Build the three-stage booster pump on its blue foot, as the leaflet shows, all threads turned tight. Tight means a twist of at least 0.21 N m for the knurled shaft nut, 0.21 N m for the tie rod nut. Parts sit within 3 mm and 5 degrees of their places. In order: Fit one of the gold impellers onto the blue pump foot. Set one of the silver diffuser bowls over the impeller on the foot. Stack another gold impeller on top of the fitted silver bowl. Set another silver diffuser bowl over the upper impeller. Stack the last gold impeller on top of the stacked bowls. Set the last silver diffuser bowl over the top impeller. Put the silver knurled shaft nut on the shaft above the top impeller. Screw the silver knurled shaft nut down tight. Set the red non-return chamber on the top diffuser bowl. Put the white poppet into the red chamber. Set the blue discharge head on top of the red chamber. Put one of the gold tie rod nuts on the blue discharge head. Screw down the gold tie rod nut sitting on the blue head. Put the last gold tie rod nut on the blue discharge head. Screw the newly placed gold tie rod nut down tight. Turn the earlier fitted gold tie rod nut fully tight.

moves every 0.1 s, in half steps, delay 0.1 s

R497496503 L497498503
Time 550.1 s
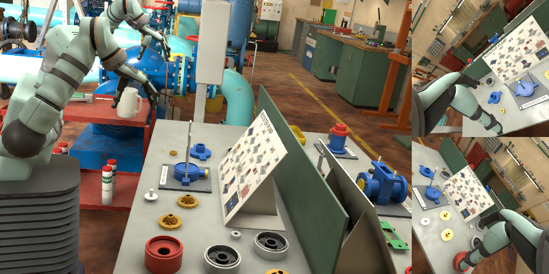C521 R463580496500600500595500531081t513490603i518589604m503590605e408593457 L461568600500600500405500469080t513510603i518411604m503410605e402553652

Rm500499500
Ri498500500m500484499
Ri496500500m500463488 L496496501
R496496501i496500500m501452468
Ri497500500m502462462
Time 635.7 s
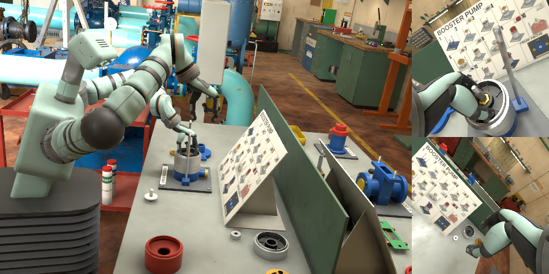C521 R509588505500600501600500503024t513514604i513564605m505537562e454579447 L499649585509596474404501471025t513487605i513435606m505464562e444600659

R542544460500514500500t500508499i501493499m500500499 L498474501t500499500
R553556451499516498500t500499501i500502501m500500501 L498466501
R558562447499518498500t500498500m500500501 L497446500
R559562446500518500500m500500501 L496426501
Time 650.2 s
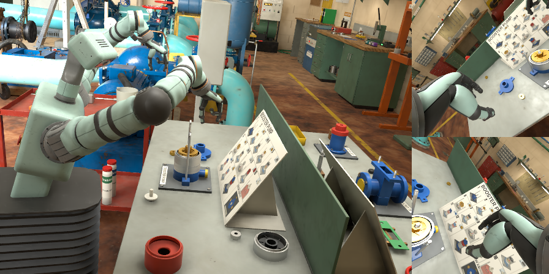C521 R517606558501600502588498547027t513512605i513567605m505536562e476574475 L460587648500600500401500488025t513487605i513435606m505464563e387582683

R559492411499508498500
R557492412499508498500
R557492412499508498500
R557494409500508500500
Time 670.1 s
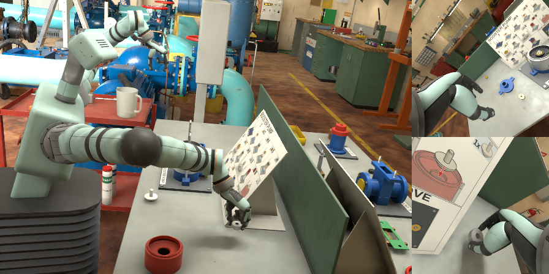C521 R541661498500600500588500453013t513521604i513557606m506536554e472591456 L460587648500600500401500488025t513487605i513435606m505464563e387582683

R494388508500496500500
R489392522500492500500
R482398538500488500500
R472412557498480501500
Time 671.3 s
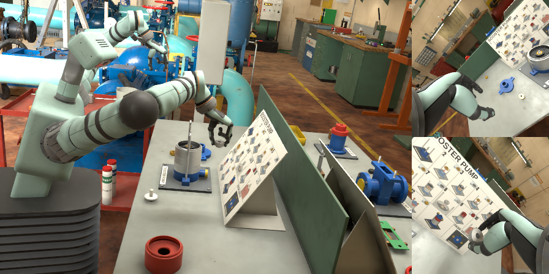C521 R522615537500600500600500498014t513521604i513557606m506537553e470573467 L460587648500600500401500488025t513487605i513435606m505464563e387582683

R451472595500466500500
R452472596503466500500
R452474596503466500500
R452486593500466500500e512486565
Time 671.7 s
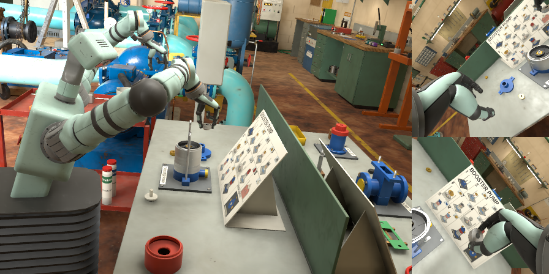C521 R512609559500600500597500524014t513521604i513557606m506537553e473568479 L460587648500600500401500488025t513487605i513435606m505464563e387582683

R454502592500468500500
R459534583503472500500
R466564566503476500500
R480586539503484500500
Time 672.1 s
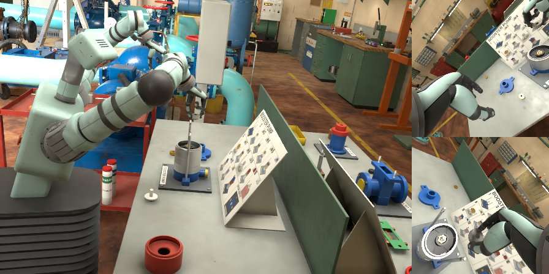C521 R502611579500600499589500546014t513521604i513557606m506537553e477567493 L460587648500600500401500488025t513487605i513435606m505464563e387582683

R490592516503492500500
R495574504
R499550498
R497524497
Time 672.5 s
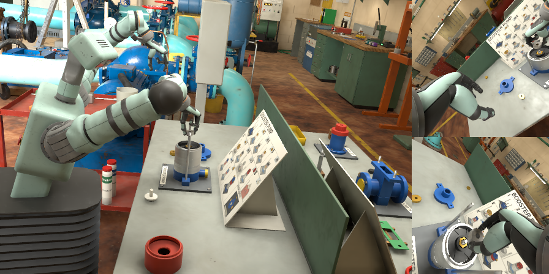C521 R499629585500600500585500553014t513521604i513557606m506537553e482574498 L461587648500600500401500488025t513487605i513435606m505464563e387583683

hold
hold
hold
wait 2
R499498496
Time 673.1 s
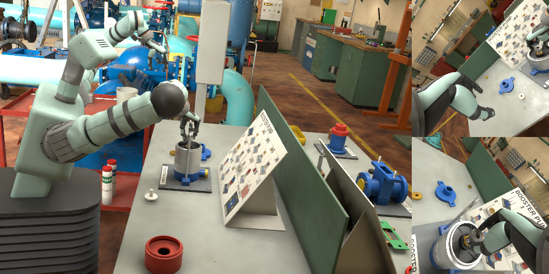C521 R499633585500600500585500553014t513521604i513557606m506537553e483576498 L460587648500600500401500488025t513487605i513435606m505464563e387583683

hold
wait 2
R500498497
R499504496499500498500
R497506497497500497500
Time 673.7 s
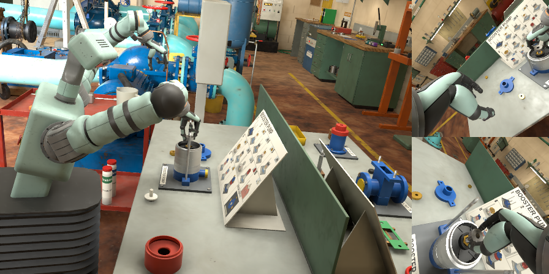C521 R499633585500600500585500553014t513521604i513557606m506537553e483576498 L460587648500600500401500488025t513487605i513435606m505464563e387583683

R497506497
R497506497
R499508498
R499506498
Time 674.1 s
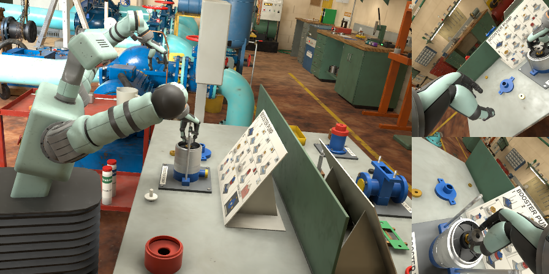C521 R499635585501600499585499553014t513521604i513557606m506537553e484576499 L460587648500600500401500488025t513487605i513435606m505464563e387583683

R497506497
R497504497
hold
hold
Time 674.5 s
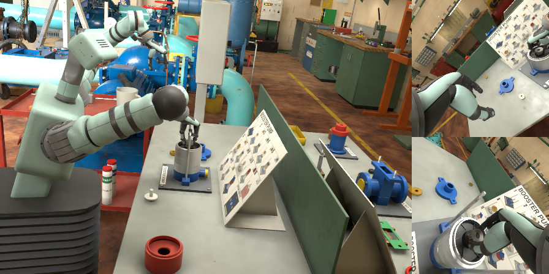C521 R499637585501600499585499553014t513521604i513557606m506537553e484577499 L460587648500600500401500488025t513487605i513435606m505464563e387583683

Rt500507499i501492498
Rt500499500i500499500
Ri500501500
Rt500498500i500501500
Rt500498500i500502500
Rt500497500i500502500
Rt500496500i500505500m500499503
Rt500497500i500504500m500499506
Ri500502499m500499506
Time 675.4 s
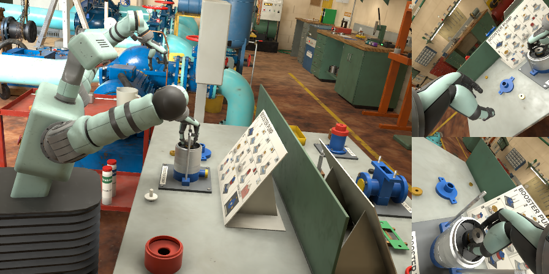C521 R499637585501600499585499553020t513517604i513561606m506537554e484577499 L460587648500600500401500488025t513487605i513435606m505464563e387583683

Rm500500505
Rm500500504
hold
hold
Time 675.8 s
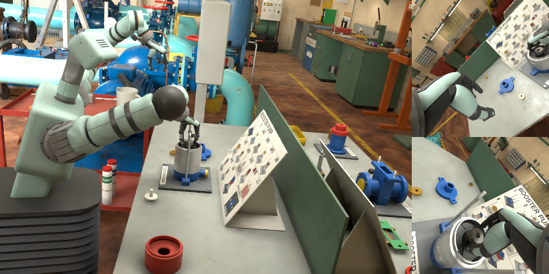C521 R499637585501600499585499553022t513515604i513563605m506536561e484577499 L460587648500600500401500488025t513487605i513435606m505464563e387583683

R485496520503500500500
R471496534504500502500
R471496506
R480498470
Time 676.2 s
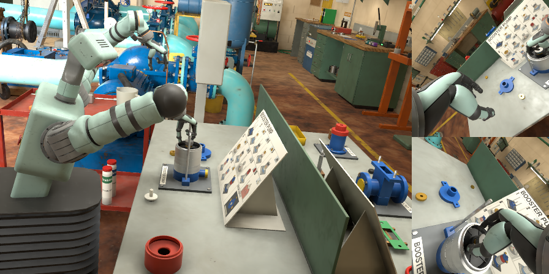C521 R496637589501600500585499553022t513515604i513563605m506536562e484577503 L460587648500600500401500488025t513487605i513435606m505464563e387583683

R501498450
R522498448
R540498460i499491500
R543498483i499487500
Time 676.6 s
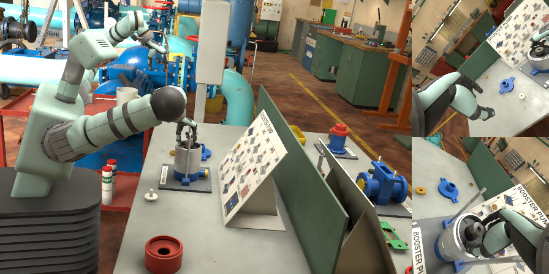C521 R498637581501600501584499553025t513515604i513570605m506536562e484577495 L460587649500600499401500488025t513487605i513435606m505464563e387582683

R533496515i500495500
R519496539i499499500
R497498549i500502500
R476498546t500501500
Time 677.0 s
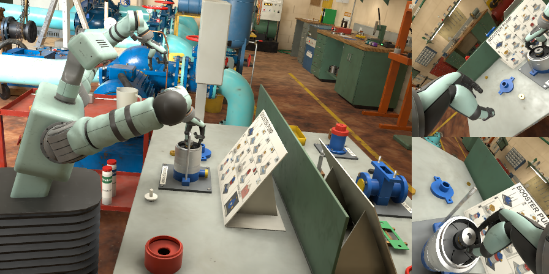C521 R504637585500600500585500553024t509512604i513562605m506536562e485580497 L460587648500600500401500488025t513487605i513435606m505464563e387583683

R460496530t508506500
R453496512t511512501
R460498486
R475498461t501502500e493488469
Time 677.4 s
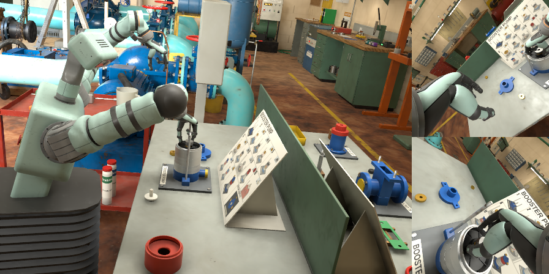C521 R497637590501600501585499553023t513514604i513563605m506536562e484577504 L460587648500600500401500488025t513487605i513435606m505464563e387583683

R501496448t499499500
R522496448
R538500461i498492499
R543498483i499488499
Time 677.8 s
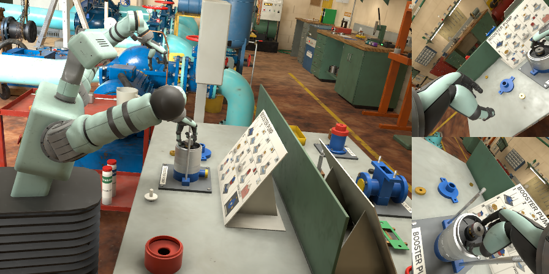C521 R498637581501600501585499553024t513516605i513570606m506536562e483577495 L460587649500600500401500488025t513487605i513435606m505464563e387582683

R534496513i499495500
R519496539i499499500
R497498549
R476498546500500500500i500501500
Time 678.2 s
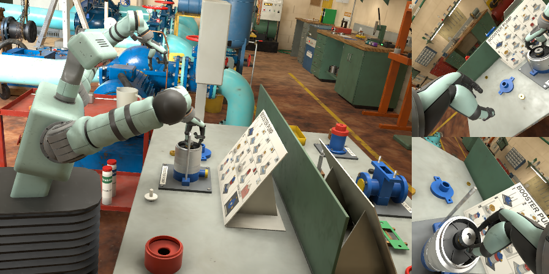C521 R504637585500600500585500553024t510512605i512562605m506536562e485579497 L460587648500600500401500488025t513487605i513435606m505464563e387582683

R459496531t508506500
R452496514t511512500
R460498483
R477498459t500502500
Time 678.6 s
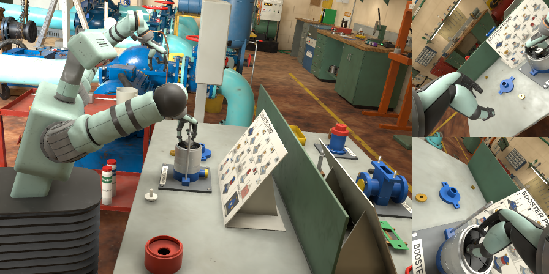C521 R496637590500600500585500553021t513516604i512563605m506536562e484577504 L460587649500600500401500488025t513487605i513435606m505464563e387582683

R501496448t499499500
R522496448
R538498461i499492499
R543498483i499488499
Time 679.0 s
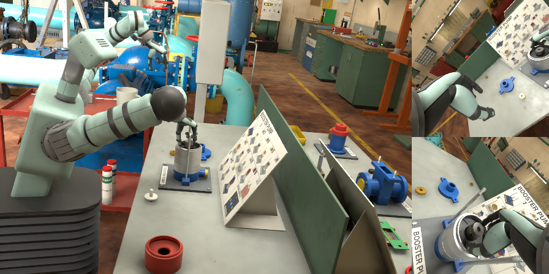C521 R498637581500600501584499554024t513516604i513570606m506536562e484577495 L460587649500600499401500488025t513487605i513435606m505464563e387582683

R534496513i500495500
R519496539i500499500
R497498549
R476498546i500501500
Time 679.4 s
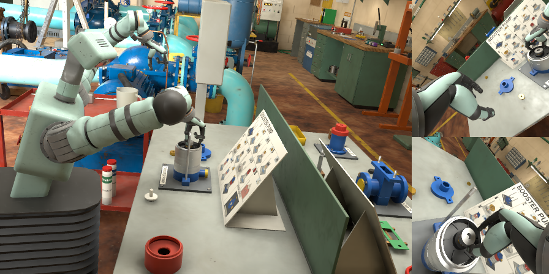C521 R504637583500600500585500553021t513515604i513562605m506536562e485579497 L460587648500600500401500488025t513487605i513435606m505464563e387582683

R459498531
R452496514t511511501
R462496485
R477498459t501502500
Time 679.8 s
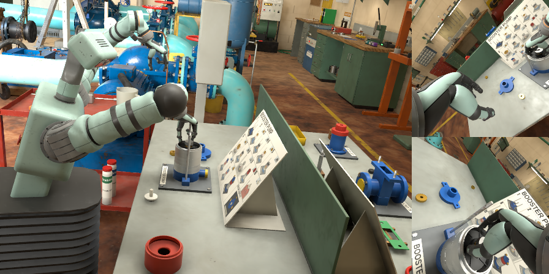C521 R496637590500600500585500553022t513515604i513563605m506536562e484577504 L460587649500600500401500488025t513487605i513435606m505464563e387582683

R500498446t499500500
R522496448
R541498461
R539498481i498488500
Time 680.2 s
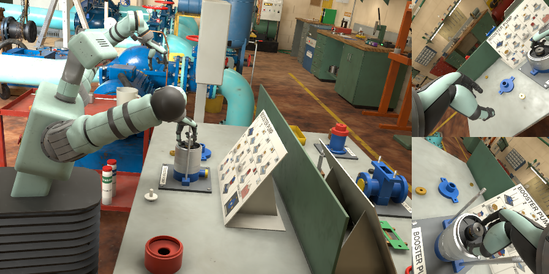C521 R497637582500600501584499554026t513516604i514573606m506536562e484577495 L460587649500600499401500488025t513487605i513435606m505464563e387582683

R511496514i500495500e502498522
R482498538i500499500
R481496531i500501500
hold
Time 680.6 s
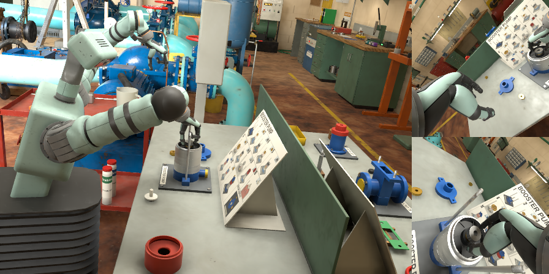C521 R500637583500600501585500553020t513516604i513562605m506536562e484577497 L460587648500600500401500488025t513487605i513435606m505464563e387582683

Ri500501500
hold
hold
hold
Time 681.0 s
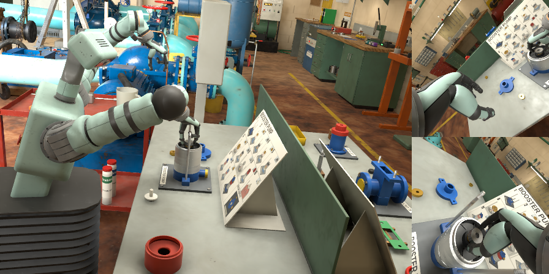C521 R499637585500600500585500553021t513516604i513563605m506536562e484577498 L460587648500600500401500488025t513487605i513435606m505464563e387582683

R497498500
R497498500
hold
R499496498
hold
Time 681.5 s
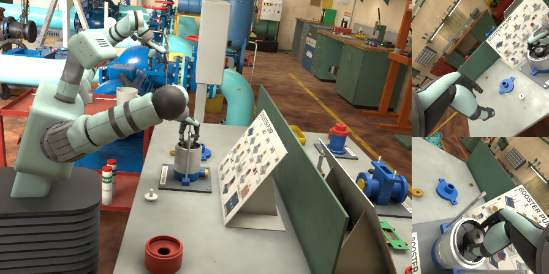C521 R499637585500600500585500553021t513516604i513563605m506536562e484577499 L460587648500600500401500488025t513487605i513435606m505464563e387582683

hold
R511496476
R524496460
R525498487
R517498524
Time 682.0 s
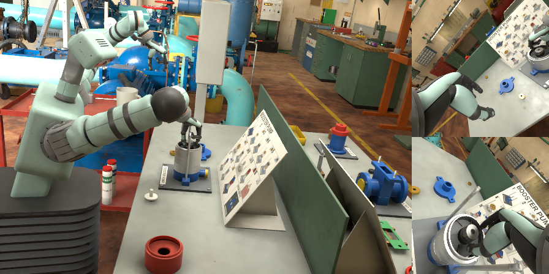C521 R502637581500600501585500553021t513516604i513563605m506536562e484578494 L460587649500600500401500488025t513487605i513435606m505464563e387582683

R496498545
R474496547499500498500
R457496533
R452496514t511510501
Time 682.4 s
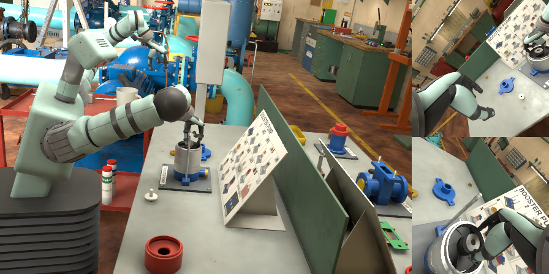C521 R502637588500600500585500553030t504507604i513563605m506536562e485578502 L461587648500600500401500488025t513487605i513435606m505464563e387582683

R462498485
R477496459t501502500
R501496448
R522498448
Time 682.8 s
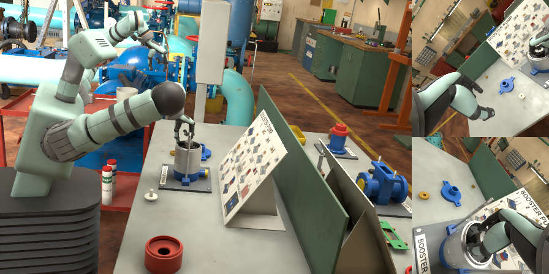C521 R494637586501600500585499553021t514516605i513564605m506536562e483575501 L460587649500600499401500488025t513487605i513435606m505464563e387582683

R538500461t499499500i499491500
R541498484i499487499
R534496513i500495500
R519496539i500499500
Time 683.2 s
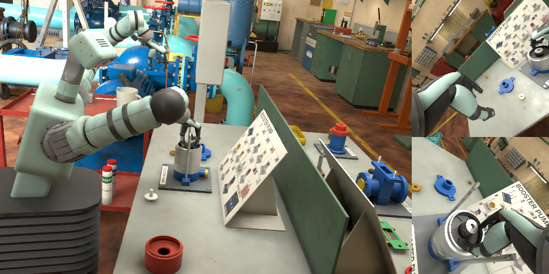C521 R502637579500600500585500553021t513516605i513563606m506536562e484578493 L460587648500600500401500488025t513487605i513435606m505464563e387582683

R497498549i500502500
R476498546
R459496529t508506500
R452496511t511511500
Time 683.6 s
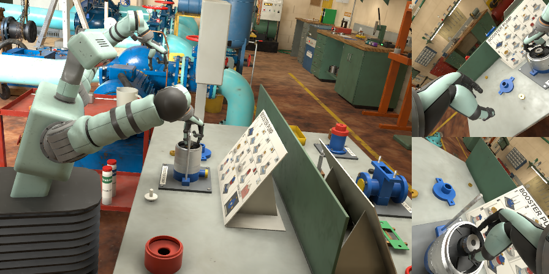C521 R502637588500600499585500553030t504506604i513563605m506536562e485578502 L460587648500600500401500488025t513487605i513435606m505464563e387582683

R462498485
R477498459t501502500
R501496448t499500500
R523496450t498499500
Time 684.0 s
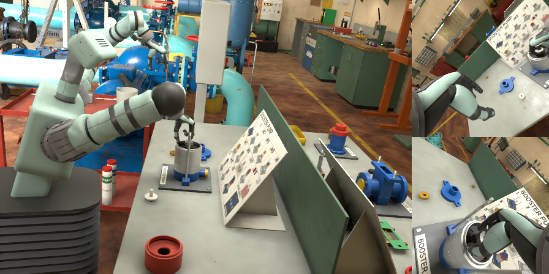C521 R494637586501600500585499553021t515517604i513564605m506536562e483576501 L460587649500600499401500488025t513487605i513435606m505464563e387582683

R539498463i497491499
R542498481i498487499
R534496513i500495500
R519496539i500499500
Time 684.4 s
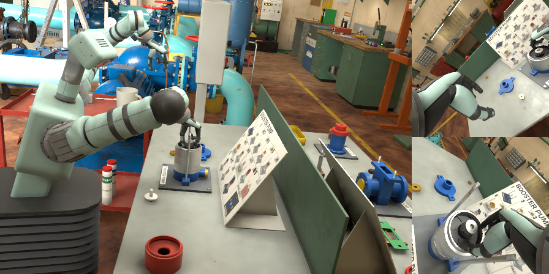C521 R502637579500600500585500553021t513516604i513563605m506536562e484578493 L460587648500600500401500488025t513487605i513435606m505464563e387582683

R497498549i500502500
R476498546e498492551
R457498530t508505501e492484538
R452496511t511511501
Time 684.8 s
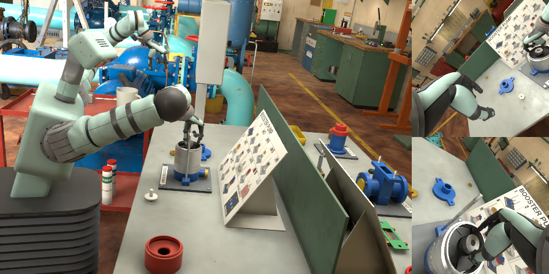C521 R502637588500600499585500553030t504506604i513563605m506536562e485578502 L460587648500600500401500488025t513487605i513435606m505464563e387582683

R462496485
R475498461t501502500
R501496448t499500500
R523496450
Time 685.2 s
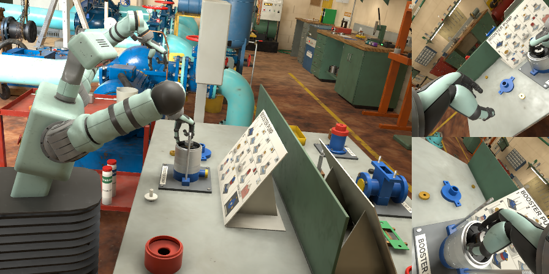C521 R494637586501600500585499553021t514517605i513564605m506536562e483575501 L460587649500600499401500488025t513487605i513435606m505464563e387582683

R541498461t499499500i499491500
R542498481i499487500
R534496513i500494500
R519498539i500499500
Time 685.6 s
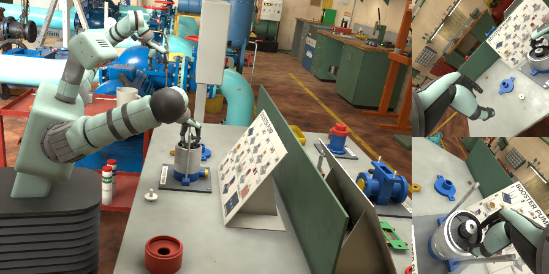C521 R502637579500600500585500553021t513516605i513563605m506536562e484578493 L460587648500600500401500488025t513487605i513435606m505464563e387582683

R497498549i500502500
R476496546
R459496531
R455496511t511511500
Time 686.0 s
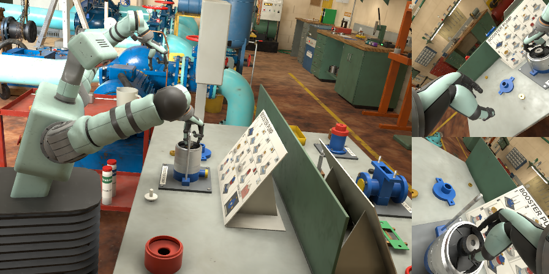C521 R502637588500600499585500553031t504506604i513563605m506536562e484578502 L461587648500600500401500488025t513487605i513435606m505464563e387582683

R483498483
R512496461t501502500
R515498467
hold
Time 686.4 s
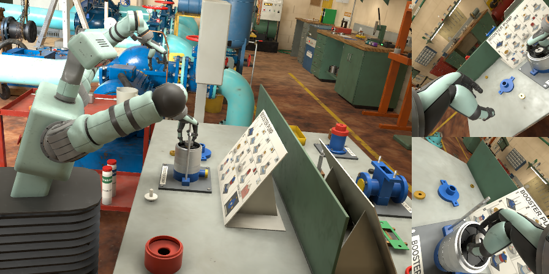C521 R498637586501600500585500553021t514516604i513563605m506536562e484577500 L460587649500600499401500488025t513487605i513435606m505464563e387582683

hold
R497496500
R497496503
R485496520
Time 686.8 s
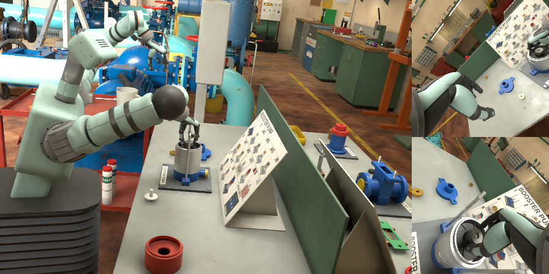C521 R499637585500600500585500553021t513516605i513563605m506536562e484577499 L460587648500600500401500488025t513487605i513435606m505464563e387582683

R474496532501500502500
R471496506
R479496471500500500500
R501496450
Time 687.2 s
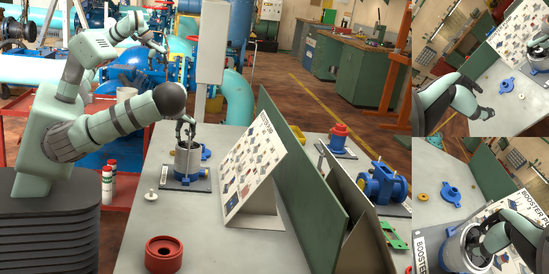C521 R495637589500600500585500553021t513516605i513563605m506536562e483576503 L460587649500600500401500488025t513487605i513435606m505464563e387582683

R523496450
R541500461i498492500
R543498480i498487500
R534496511
